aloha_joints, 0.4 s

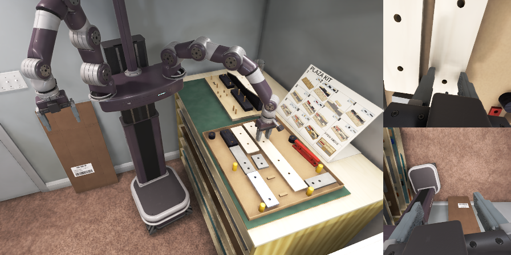R joints 44 -2 7 129 0 46 -44, 250 -369 351, 0 0 -100, 0 -100 0, 94. L joints 36 71 12 57 0 40 134, 476 491 49, 0 0 -100, 18 98 0, 44. Torso joints 944. Base. Camera 1089 -252 919, -66 34 -66, 48 88 -2
[0.629, 1.237, 0.218, 0.989, 0.001, 0.697, 2.335, 0.47, 0.769, -0.041, 0.126, 2.248, 0.000, 0.809, -0.769, 1.00, 0.944, 0.000, 0.000, 0.000]

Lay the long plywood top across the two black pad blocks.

[0.629, 1.217, 0.222, 1.005, 0.001, 0.700, 2.335, 0.79, 0.770, -0.040, 0.126, 2.248, 0.000, 0.808, -0.770, 1.00, 0.944, 0.000, 0.000, 0.000]
